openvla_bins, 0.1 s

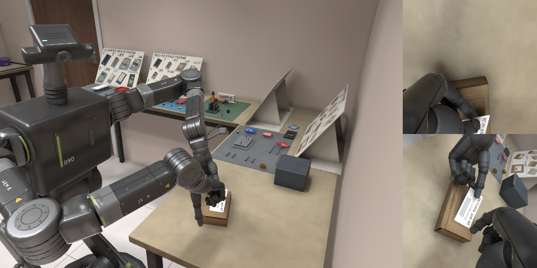R 18 222 814, 16 94 31, 44 -35 83, 51, tips 15 2 125, 15 92 125, 6 43 74, -10 40 66, -22 39 59. L 59 184 948, 38 69 -62, 6 -69 -73, 0, tips 15 -40 125, 17 -51 125, 6 -44 68, -10 -41 61, -22 -40 55. Base. Camera 633, 0 -90 -43

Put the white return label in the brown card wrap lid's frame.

130 129 132 128 128 128 135 128 128 128 128 128 128 128 128 128 128 128 128 128 128 128 128 128 128 128 128 128 0 128 128 128 128 128 128 128 128 128 128 128 128 128 128 128 128 128 128
